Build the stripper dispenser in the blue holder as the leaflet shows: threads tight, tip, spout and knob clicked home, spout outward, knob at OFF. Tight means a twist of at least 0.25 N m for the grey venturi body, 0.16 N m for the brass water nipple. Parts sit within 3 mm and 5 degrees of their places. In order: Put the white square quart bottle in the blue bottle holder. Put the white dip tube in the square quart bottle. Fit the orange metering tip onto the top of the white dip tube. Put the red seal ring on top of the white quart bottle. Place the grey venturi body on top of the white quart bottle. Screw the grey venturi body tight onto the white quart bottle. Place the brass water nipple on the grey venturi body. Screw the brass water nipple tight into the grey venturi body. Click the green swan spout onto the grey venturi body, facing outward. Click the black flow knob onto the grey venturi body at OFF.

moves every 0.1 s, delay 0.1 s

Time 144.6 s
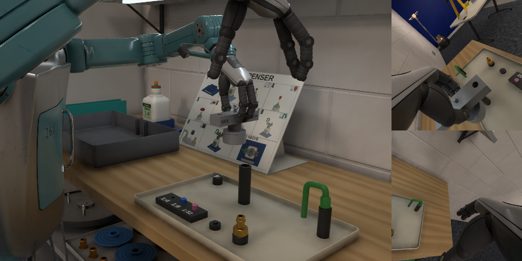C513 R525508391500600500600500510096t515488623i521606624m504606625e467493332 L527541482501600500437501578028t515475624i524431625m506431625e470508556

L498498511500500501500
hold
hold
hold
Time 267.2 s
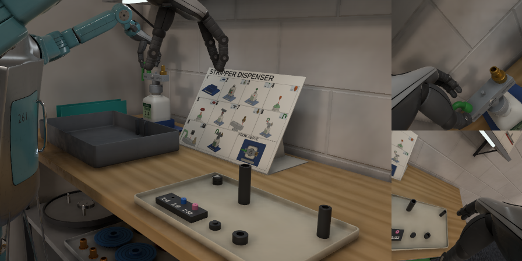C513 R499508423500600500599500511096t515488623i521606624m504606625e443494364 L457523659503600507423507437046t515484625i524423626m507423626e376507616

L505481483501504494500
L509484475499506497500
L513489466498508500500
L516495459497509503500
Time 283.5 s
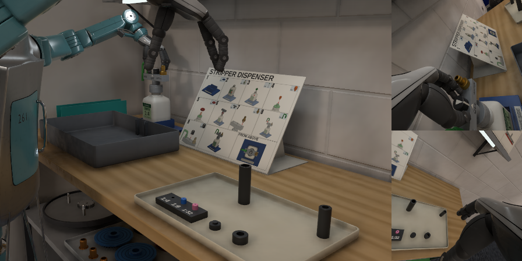C513 R499508423500600500599500511096t515488623i521606624m504606625e443494364 L464530651505600499403505525037t515479624i524427626m507427626e390506616

L500498500
hold
L500499500
hold
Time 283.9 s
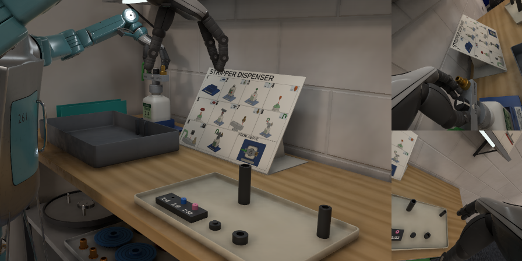C513 R499508423500600500599500511096t515488623i521606624m504606625e443494364 L464529651505600499403505525037t515479624i524427626m507427626e390506616

hold
hold
L500500500500494501500t500505500i499495499m500495499
L500500500500486501500t500507500i499493499m500493499
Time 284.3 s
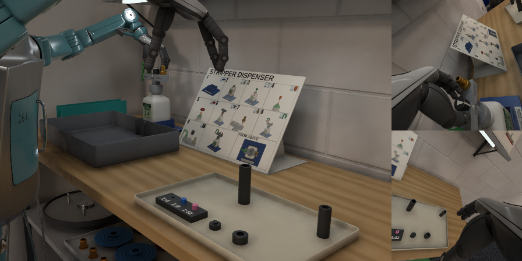C513 R499508423500600500599500511096t515488623i521606624m504606625e443494364 L464529651505600499403505522039t515480624i524426626m507426625e389506616

L500500500499477501500
L500500500499470502500
L500500500499467502500
L501500500500467501500
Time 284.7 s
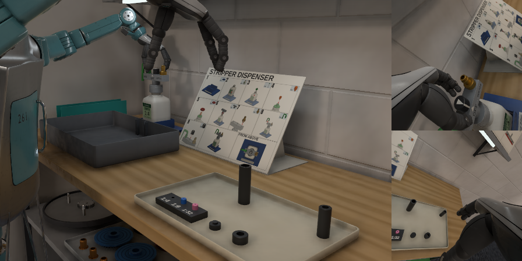C513 R499508423500600500599500511096t515488623i521606624m504606625e443494364 L464529651502600499401502488050t515485624i523420625m507420625e383507617

L500500500500467501500
L500501500499467501500
L500504500500473501500
L501508499500480501500
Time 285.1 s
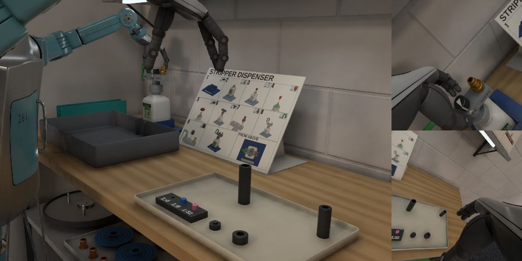C513 R499508423500600500599500511096t515488623i521606624m504606625e443494364 L464530651501600500417501444050t515486624i523420625m507420625e379507617

L500513499500489501500
L500515500
L500512500
L500508500
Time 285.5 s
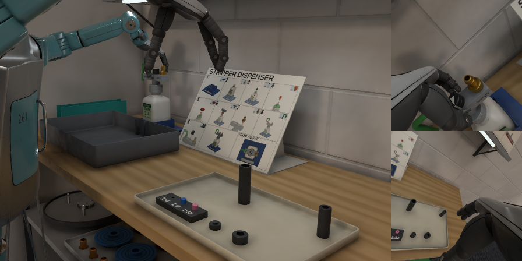C513 R499508423500600500599500511096t515488623i521606624m504606625e443494364 L464535651500600500425500433050t515486624i523420625m507420625e379507617

hold
hold
hold
L500500500500498500500t500494500i500504500m500504500
L500500500500497500500
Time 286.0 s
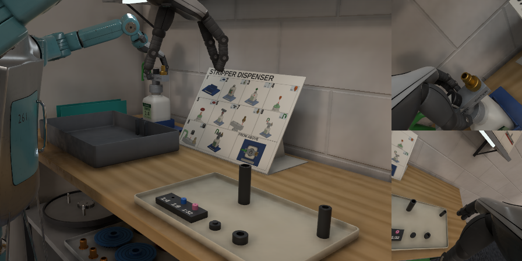C513 R499508423500600500599500511096t515488623i521606624m504606625e443494364 L464536651500600500425500433050t515485624i523420625m507420625e378508617

L500500500500500500500i500504500m500504500
L500500500500502500500t500496500i500504500m500504500
L500500500500502500500t500497500i500504500m500504500
Lt500497500i500504500m500504500
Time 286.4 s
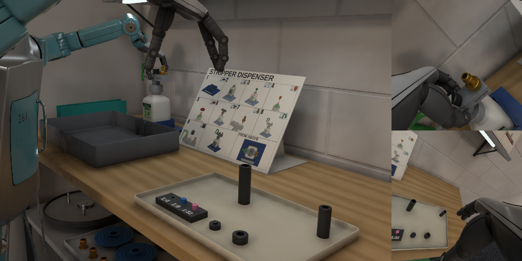C513 R499508423500600500599500511096t515488623i521606624m504606625e443494364 L464536651500600500426500433039t515480624i523425625m507425625e378508617

Lt500497500i500504500m500504500
Lt500496500m500504500
Lt500496500i500504500m500499500
Lt500495499i500501500m500502500
Lt501484496i499507499m499508498
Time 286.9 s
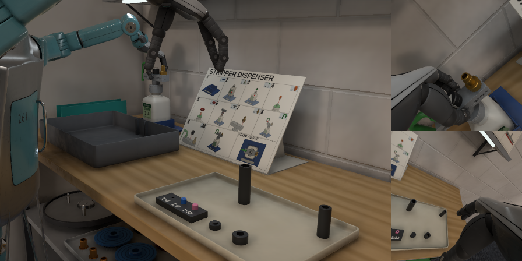C513 R499508423500600500599500511096t515488623i521606624m504606625e443494364 L464536651500600500425500434032t515476625i524430625m507429625e378508617

Lt502473491i499512497m499514495
L500500500500504500500t503471490i499514496m499514495
L500500500500508500500t503470489i498516495m499516494
L500500500500514500500
L500500500500517500500
